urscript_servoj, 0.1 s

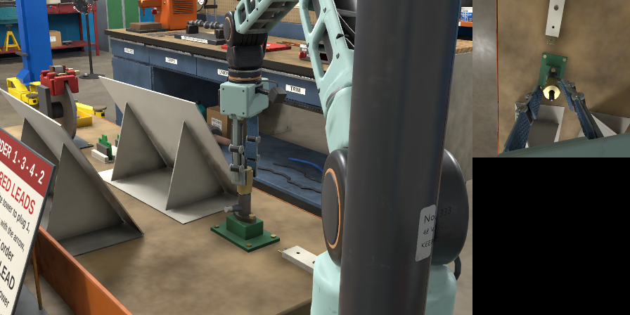R joints 32 49 14 67 -12 65 -44, 600 -253 145, 0 -1 -100, -46 89 -1, 45. Torso joints 354. Base. Camera -282 386 535, 78 -54 -32, -57 -82 0
servoj([0.5518, 0.8549, 0.2490, 1.1681, -0.2114, 1.1391, -0.7752])
rq_move(172)
set_torso([0.354])
set_base([0.000, 0.000, 0.0000])

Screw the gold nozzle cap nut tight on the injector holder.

servoj([0.6057, 0.8669, 0.3481, 1.1690, -0.2913, 1.1482, -1.2069])
